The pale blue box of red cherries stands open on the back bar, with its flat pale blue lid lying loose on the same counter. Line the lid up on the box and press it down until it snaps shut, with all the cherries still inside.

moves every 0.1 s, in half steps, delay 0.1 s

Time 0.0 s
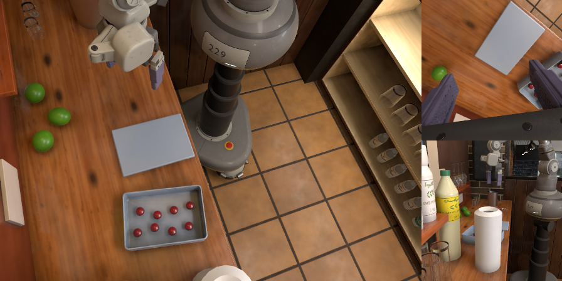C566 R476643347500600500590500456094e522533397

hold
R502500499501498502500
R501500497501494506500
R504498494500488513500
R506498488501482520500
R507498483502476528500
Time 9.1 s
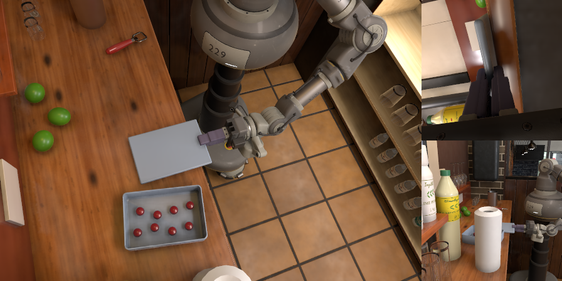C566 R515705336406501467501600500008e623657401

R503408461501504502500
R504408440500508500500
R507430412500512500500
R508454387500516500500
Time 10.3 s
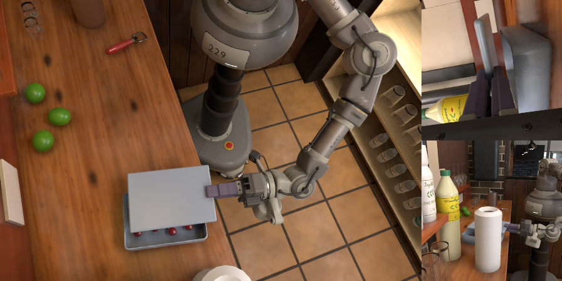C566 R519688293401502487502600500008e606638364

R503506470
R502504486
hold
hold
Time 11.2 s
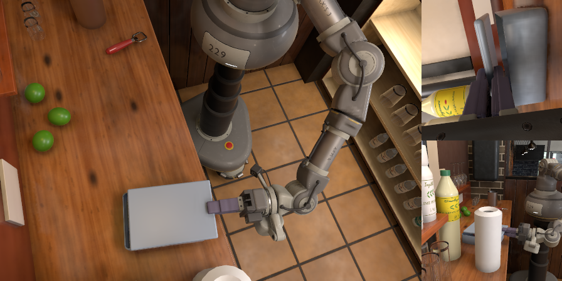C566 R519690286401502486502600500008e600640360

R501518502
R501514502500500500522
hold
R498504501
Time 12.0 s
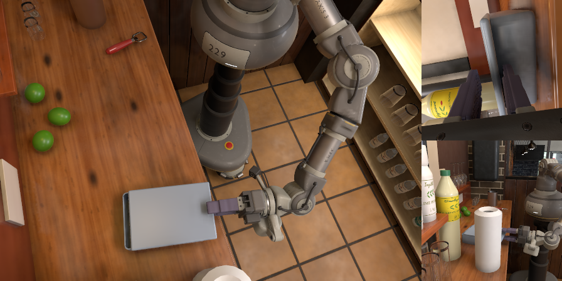C566 R519693286401502486502600500030e599642359

hold
R510500502
R519498502
R531496505
R534490506
R527484505
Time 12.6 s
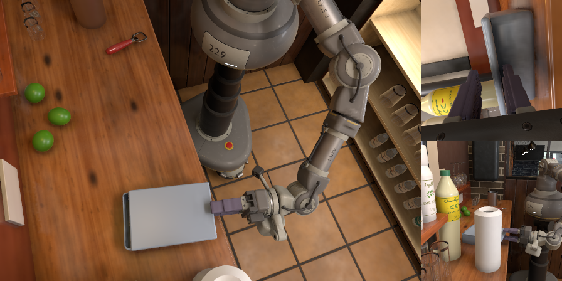C566 R522693287401502486502600500030e599642360

R511478504
R496480500
R481486498
R474492497
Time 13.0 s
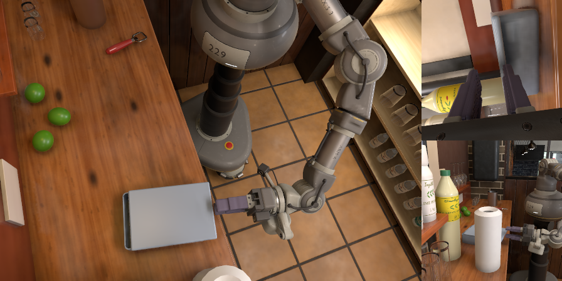C566 R524690287401502486502600500030e602640361

R470496497
R474498497
R479498499
hold
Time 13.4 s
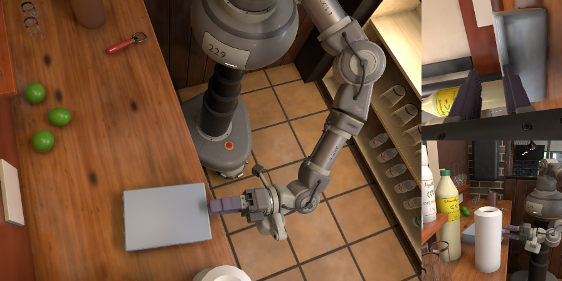C566 R520690286401502486502600500030e601639360

hold
hold
hold
R502492499501500497470
R503482501502498495500
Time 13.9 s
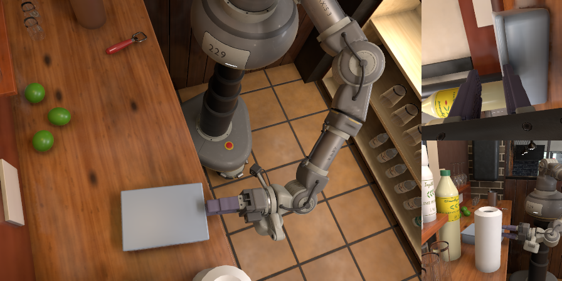C566 R519689286401502486502600500030e600639360

R499466498504494485500
R492456497508490474500
R476460496510486466500
R460474495511484459500
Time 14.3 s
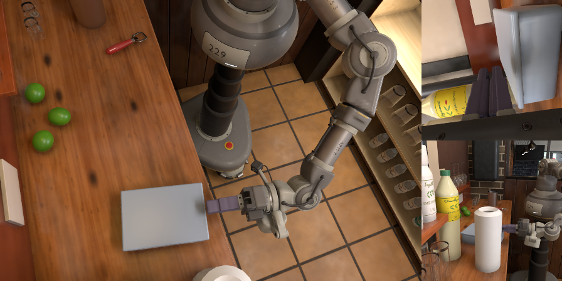C566 R518685286402510483510599503000e603633360

R445492496512482456500
R437500495513482454500
R435504494513480454500
R435506494513480454500
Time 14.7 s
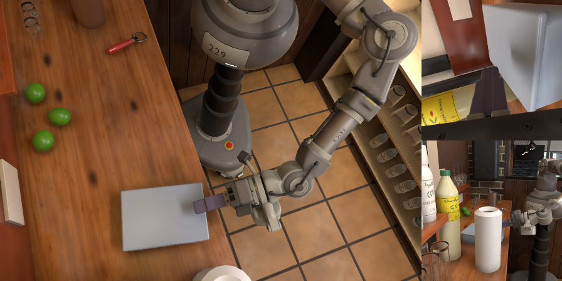C566 R510683285409533476531594511000e603617358

R436506496513480454500
R438508496513482454500
R442510495513484458500
R447518492509486464500
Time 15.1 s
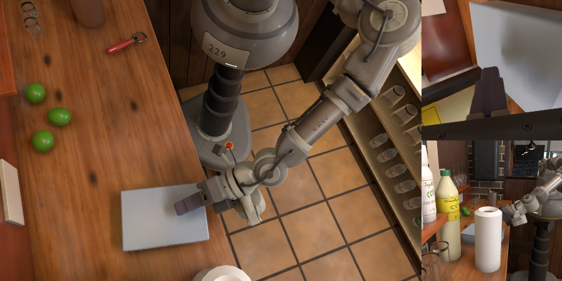C566 R500684284423556470551583522000e592601352

R455530490506490475500
R467538492
R479542493
R487540495
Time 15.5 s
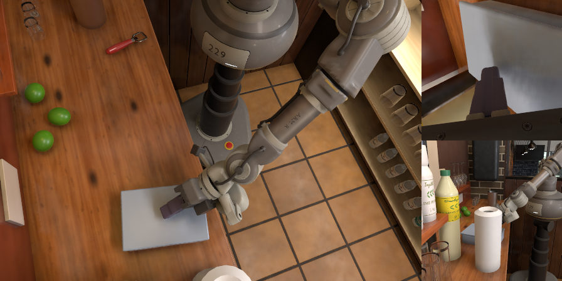C566 R493689283432566469560575528000e578593347

R492536497
R495532498
R495532498
R495534498
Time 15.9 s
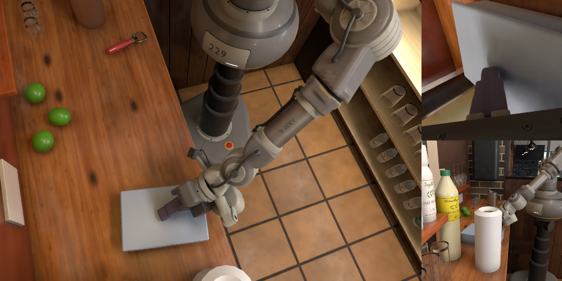C566 R492692282432566468560575527000e577597345

hold
hold
R495532498
R497530499
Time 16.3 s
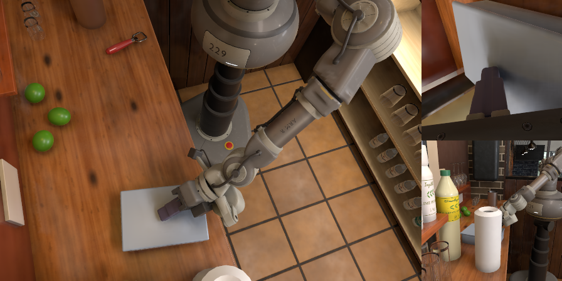C566 R492692282431565468559576527000e578599345

R498522501
R501514502
R504508503
R507504505
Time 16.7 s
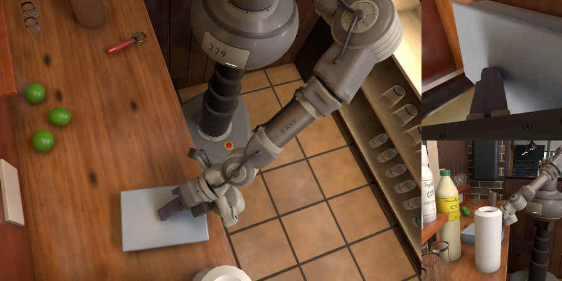C566 R492692282431565468559576527000e578598345

R510504506
R512504506
R509504505
hold
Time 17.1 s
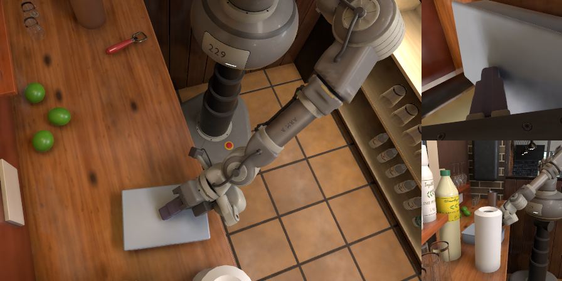C566 R493691283432566468560575528000e578597346

hold
hold
hold
hold
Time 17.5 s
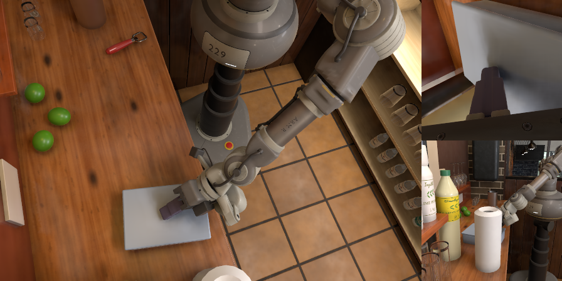C566 R494691283432566468560575528000e578596346

hold
hold
hold
hold
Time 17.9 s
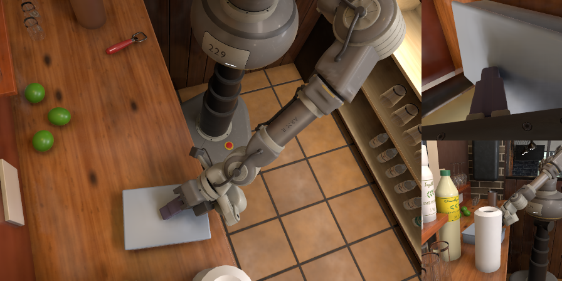C566 R494691283432566468560575528000e578596346

R503504501
hold
R504498503
R504490503
R509468505
R512440507500500500540
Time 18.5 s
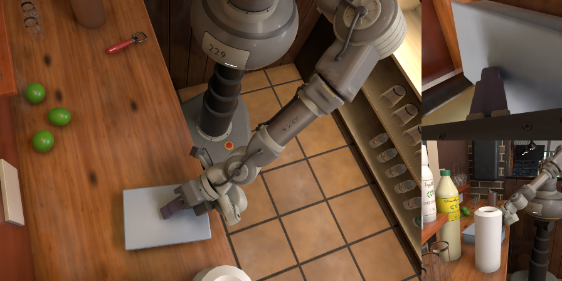C566 R494691283432567468560575528000e578596346

R523412511500500500540
R531390514500500500540
R536380516502500499540
R536380520502500499540
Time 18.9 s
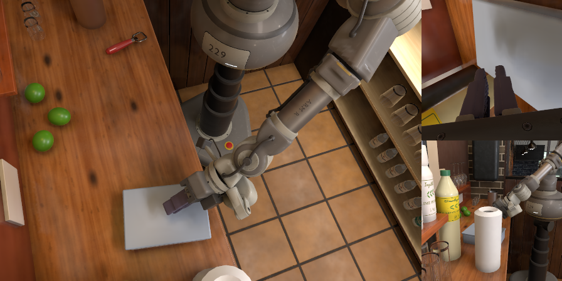C566 R498678284433567468561575528023e580586350

R533398517500502500540
R524422513500502500540
R515452508501502502521
hold
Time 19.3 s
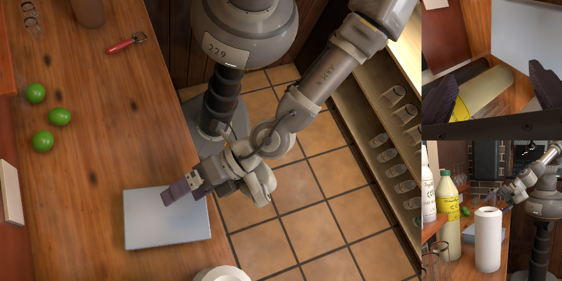C566 R503663287433567468561574528094e580570358

hold
R501496502500500500500
hold
hold
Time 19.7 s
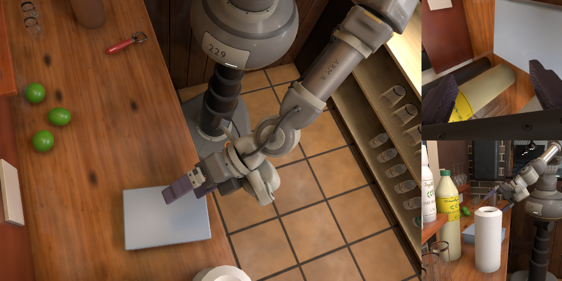C566 R503661287433567469561574528094e580568359

R500500500
hold
hold
hold
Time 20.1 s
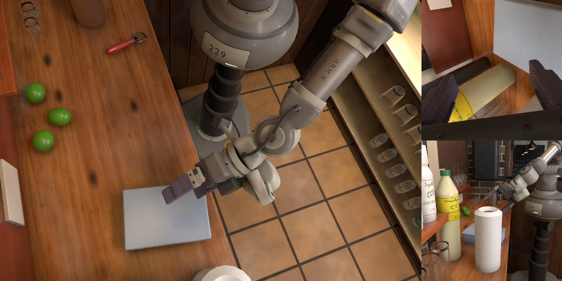C566 R503661287433567469561574528094e580568359

hold
hold
hold
hold
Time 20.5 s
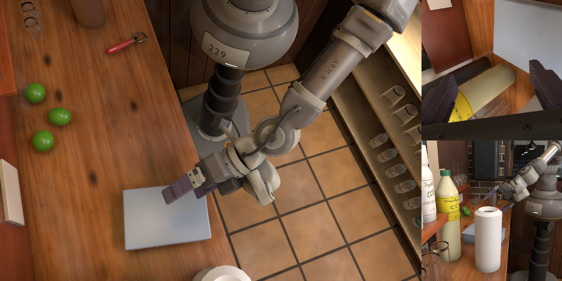C566 R503661287433567469561574528094e580568359

done
